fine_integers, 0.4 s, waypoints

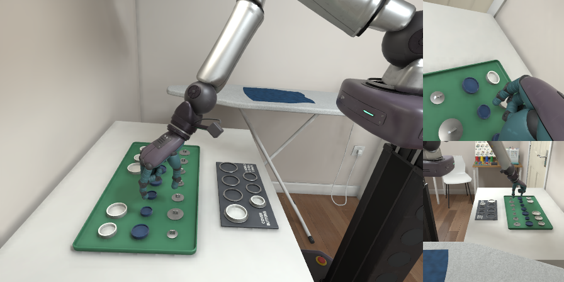R 594 114 68, -2 2 -100, 80 60 0, 40, tips 15 9 124, 15 85 126, 6 44 74, -10 40 66, -22 39 59. Camera 492 576 433, -2 -90 -44, -100 -2 8
59432,11434,6840,-13862,-27938,-114,3966,1526,946,12429,1484,8460,12559,622,4365,7405,-1002,4032,6598,-2162,3892,5948

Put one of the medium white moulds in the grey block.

69421,13634,4955,-13938,-28142,-25,3945,1525,876,12418,1488,8467,12557,623,4366,7416,-1007,4022,6587,-2147,3865,5966
